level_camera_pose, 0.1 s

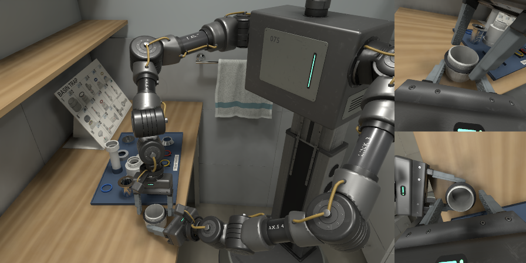R -142 672 601, -2 98 -20, -100 0 8, 84. L -132 708 594, -81 32 49, 51 0 86, 65. Base. Camera 729, -1 54 84, 100 2 0
R465668400498598480400500508084 L467677399419532549551500586065 B500500500

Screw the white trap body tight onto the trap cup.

R464661404498598481400500510084 L467677399419532549551500586055
